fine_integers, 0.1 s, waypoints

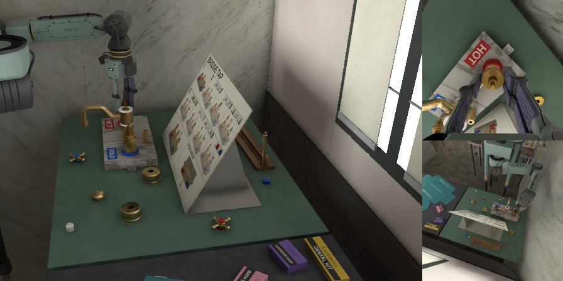R 511 298 854, 1 0 -100, 75 66 1, 39. Base. Camera 427 -1116 1456, 22 86 -46, 97 -24 2
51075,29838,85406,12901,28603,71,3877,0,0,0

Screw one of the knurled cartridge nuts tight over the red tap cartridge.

51080,29845,85394,18890,25043,56,3095,-14,40,-2
